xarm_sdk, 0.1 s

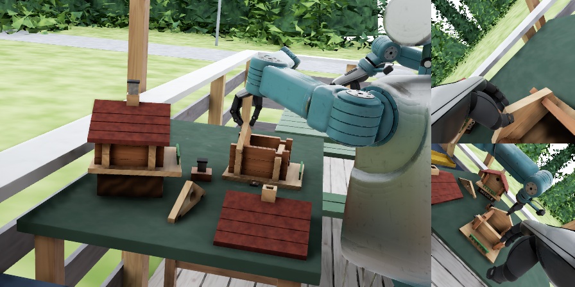R 450 -170 223, 0 0 -100, 70 71 0, 61, tips 15 9 125, 21 85 126, 4 84 125. L 636 42 162, -2 0 -100, -76 -64 2, 19, tips 14 -30 125, 21 -64 125, 4 -64 126. Base. Camera -517 1024 497, 77 -58 -27, -58 -81 8
right.set_servo_cartesian([449.5, -169.6, 222.7, 179.9, 0.3, 135.3])
right.set_gripper_position(537)
right.move_thumb(15.1, 8.9, 124.6)
right.move_index(21.3, 84.6, 125.6)
right.move_middle(4.4, 84.5, 125.1)
left.set_servo_cartesian([636.3, 41.5, 162.1, 179.1, 0.7, -49.9])
left.set_gripper_position(170)
left.move_thumb(14.4, -29.9, 124.8)
left.move_index(20.8, -64.3, 125.2)
left.move_middle(3.7, -64.0, 126.0)
base.move(0.0, 0.0, 0.0)

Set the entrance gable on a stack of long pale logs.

right.set_gripper_position(541)
right.move_thumb(15.2, 9.1, 124.6)
right.move_index(21.2, 84.5, 125.8)
right.move_middle(4.4, 84.5, 125.0)
left.set_servo_cartesian([636.3, 41.5, 189.1, 179.0, 0.7, -49.9])
left.set_gripper_position(330)
left.move_thumb(14.4, -19.9, 123.8)
left.move_index(20.8, -75.3, 125.2)
left.move_middle(3.7, -74.0, 125.0)
base.move(0.0, -0.1, 0.0)
